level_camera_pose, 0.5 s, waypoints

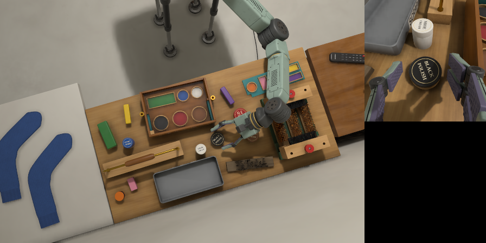R 154 1078 51, -71 61 -35, -44 0 90, 70. Base. Camera 1923, 0 99 11, 100 0 0
R538770263429561465456500590070 B500500500

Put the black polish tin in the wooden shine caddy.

R538772263430562465455501590047
